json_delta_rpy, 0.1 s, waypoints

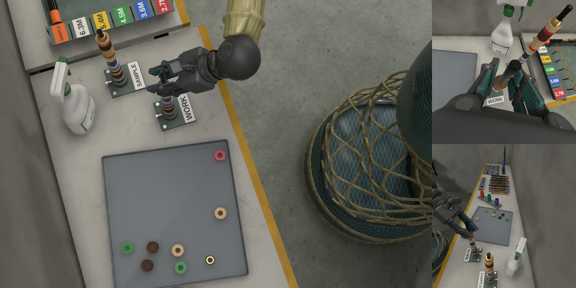R 769 39 242, 71 0 -71, 0 -100 -1, 29. Camera 642 452 1371, -1 -24 -97, -100 -8 2

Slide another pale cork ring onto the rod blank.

{"arm": {"position": {"x": -0.1, "y": -0.1, "z": -0.2}, "rotation": {"roll": 0.1, "pitch": -0.1, "yaw": -0.1}, "grip": 0.38}}
